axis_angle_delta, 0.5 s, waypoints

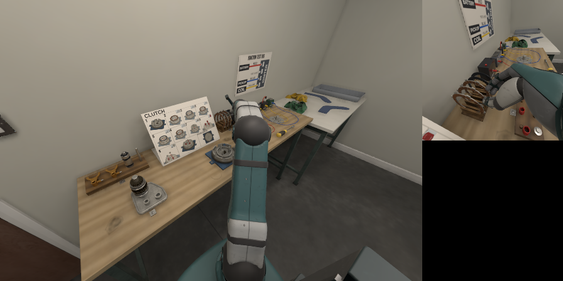R 670 -432 168, 72 12 -68, 11 -99 -5, 15, tips 15 31 125, 24 61 126, 7 61 126. Base. Head -32 37. Camera 14 126 592, 68 -42 -60, -53 -85 0

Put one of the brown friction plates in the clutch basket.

position: 2.9 0.4 -2.8; rotation: 0.03 -0.72 0.69 1.7; gripper: 1.1; thumb: 0.0 0.3 0.0; index: 0.0 -0.1 0.0; middle: 0.0 -0.1 0.0
base: 0.0 0.0 0.0
